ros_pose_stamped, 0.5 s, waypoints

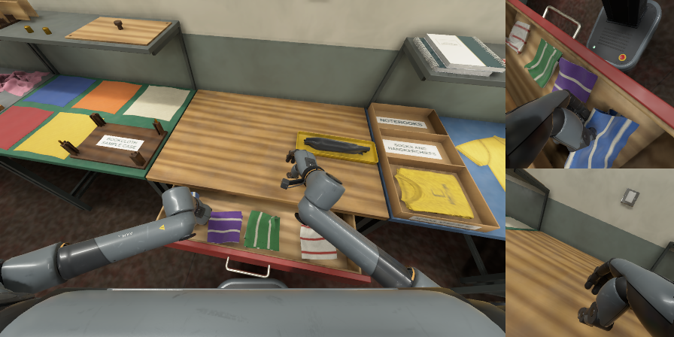R 510 -131 861, 34 22 -91, 94 -16 31, 34, tips 16 21 123, 26 72 124, 6 72 124, -13 40 66. L 394 225 723, 41 52 -74, 13 77 62, 0, tips 17 -42 121, 25 -59 124, 6 -58 124, -14 -43 56. Base. Head 0 55. Camera 122 0 1406, 57 0 -82, 0 -100 0
right_pose: {position: {x: 0.5102, y: -0.1308, z: 0.8606}, orientation: {x: 0.732, y: 0.648, z: 0.208, w: 0.031}}
right_gripper: {position: 0.0345}
right_thumb: {thumb_x: 0.0163, thumb_y: 0.0214, thumb_z: 0.1233}
right_index: {index_x: 0.0258, index_y: 0.0723, index_z: 0.1243}
right_middle: {middle_x: 0.0056, middle_y: 0.0724, middle_z: 0.1243}
right_ring: {ring_x: -0.0131, ring_y: 0.0401, ring_z: 0.0664}
left_pose: {position: {x: 0.3943, y: 0.2247, z: 0.7232}, orientation: {x: 0.132, y: 0.924, z: 0.309, w: 0.180}}
left_gripper: {position: 0.0000}
left_thumb: {thumb_x: 0.0175, thumb_y: -0.0421, thumb_z: 0.1213}
left_index: {index_x: 0.0246, index_y: -0.0590, index_z: 0.1242}
left_middle: {middle_x: 0.0056, middle_y: -0.0582, middle_z: 0.1237}
left_ring: {ring_x: -0.0136, ring_y: -0.0427, ring_z: 0.0560}
base: {forward: 0.0000, left: 0.0000, turn_left: 0.000}
head: {pan: -0.001, tilt: 0.959}

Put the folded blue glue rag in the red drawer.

right_pose: {position: {x: 0.5100, y: -0.1308, z: 0.8606}, orientation: {x: 0.732, y: 0.648, z: 0.208, w: 0.031}}
right_gripper: {position: 0.0347}
right_thumb: {thumb_x: 0.0164, thumb_y: 0.0216, thumb_z: 0.1233}
right_index: {index_x: 0.0255, index_y: 0.0720, index_z: 0.1242}
right_middle: {middle_x: 0.0056, middle_y: 0.0721, middle_z: 0.1243}
right_ring: {ring_x: -0.0135, ring_y: 0.0406, ring_z: 0.0660}
left_pose: {position: {x: 0.3920, y: 0.2182, z: 0.7175}, orientation: {x: 0.133, y: 0.921, z: 0.324, w: 0.172}}
left_thumb: {thumb_x: 0.0192, thumb_y: -0.0537, thumb_z: 0.1169}
left_index: {index_x: 0.0237, index_y: -0.0512, index_z: 0.1213}
left_middle: {middle_x: 0.0056, middle_y: -0.0510, middle_z: 0.1205}
left_ring: {ring_x: -0.0134, ring_y: -0.0423, ring_z: 0.0567}
